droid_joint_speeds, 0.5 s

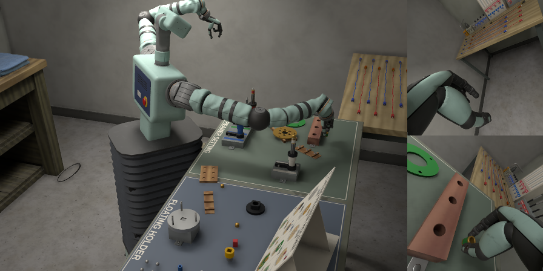R joints 61 66 -43 59 113 -68 -9, 630 -428 948, 0 0 -100, 90 44 0, 4, tips 13 25 105, 14 48 106, 6 36 55. L joints 120 101 -84 114 122 -91 68, 457 332 1207, 0 0 -100, -100 0 0, 19, tips 13 -17 105, 13 -62 105, 5 -36 62. Torso joints 246. Base. Camera -565 -1852 1952, 34 80 -49, 91 -41 -3

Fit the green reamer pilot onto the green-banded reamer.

[0.15, 0.30, -0.13, 0.74, -0.13, -0.06, 0.80, 1.00, 0.000, 0.000, 0.000, 0.000, 0.000, 0.000, 0.000, 0.002, -0.003, 0.00, 0.00, 0.00, 0.00, 0.00, 0.00, 0.00, 0.76, 0.000, 0.000, 0.000, 0.000, 0.000, 0.000, 0.000, 0.000, 0.000, 0.000, 0.000, 0.000, 0.000]
